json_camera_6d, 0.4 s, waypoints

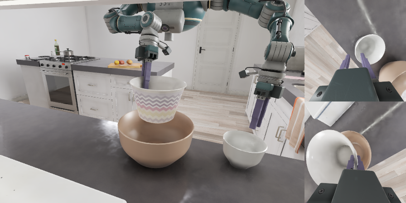R -27 -45 588, -10 99 -3, -48 -2 88, 7. L 340 74 565, -13 96 26, -76 7 -65, 33. Camera 391, 2 -93 -36
{"right": {"position": [-0.027, -0.045, 0.588], "rotation": [-0.873, -0.101, -0.476, -0.477, -0.024, 0.879], "gripper": 0.007}, "left": {"position": [0.340, 0.074, 0.565], "rotation": [0.642, 0.279, -0.714, -0.755, 0.073, -0.651], "gripper": 0.033}}

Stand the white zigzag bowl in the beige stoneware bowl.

{"right": {"position": [-0.032, 0.024, 0.608], "rotation": [-0.876, -0.098, -0.472, -0.473, -0.008, 0.881], "gripper": 0.000}, "left": {"position": [0.339, 0.074, 0.565], "rotation": [0.642, 0.279, -0.714, -0.756, 0.072, -0.651], "gripper": 0.033}}
